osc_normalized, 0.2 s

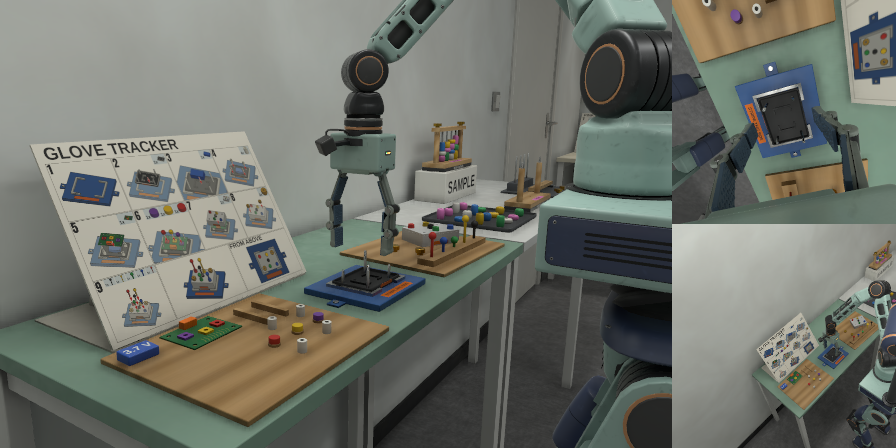R 427 5 911, 0 1 -100, 100 -1 0, 88. Base. Camera -53 812 1147, 54 -82 -22, -83 -55 1

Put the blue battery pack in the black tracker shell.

[0.060, 0.256, 0.010, -0.004, -0.002, -0.013, 0.25, 0.000, 0.000, 0.000]
